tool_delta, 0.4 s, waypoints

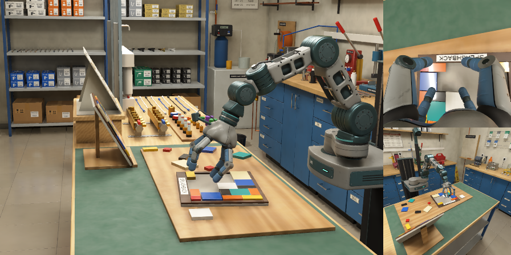R 44 474 1553, -43 89 -15, 58 40 71, 93, tips 0 -56 157, 56 0 158, 0 55 158, -55 0 157. Base. Camera 563, 0 22 98, 100 -1 0

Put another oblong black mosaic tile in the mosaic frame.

R595628464496503497503t500499500i501500500m500502500r498500500 B500500500
